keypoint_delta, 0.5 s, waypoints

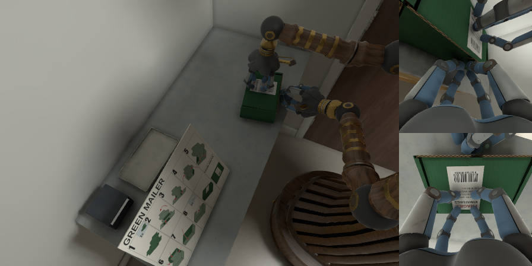R 205 878 764, -3 100 1, -87 -3 -49, 42, tips 0 -31 178, 31 0 179, 0 31 179, -31 1 179. L 325 921 724, -59 42 69, -51 -86 9, 14, tips 0 17 179, 17 0 179, 0 -17 179, -16 0 179. Base. Camera 972, -6 86 50, 100 7 0

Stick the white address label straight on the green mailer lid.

R549510491506500500498500496t500498501i500500500m500501500r500500501 L499502500498496500503504500t500501499i500500500m500500500r500500500 B500500500
